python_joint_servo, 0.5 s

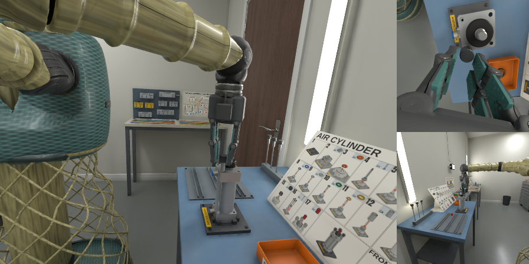R joints 121 76 61 118 96 87 -24, 606 -443 222, 0 0 -100, 90 -44 0, 26. Torso joints 712. Base. Camera 471 -862 376, 16 96 -22, 99 -15 6
arm.servo_j([2.106, 1.330, 1.057, 2.053, 1.684, 1.522, -0.424])
arm.gripper.move(0.026)
torso.move(0.712)
base.move(0.000, 0.000, 0.000)

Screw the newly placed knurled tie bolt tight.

arm.servo_j([2.058, 1.301, 1.097, 2.013, 1.685, 1.517, -1.441])
torso.move(0.713)
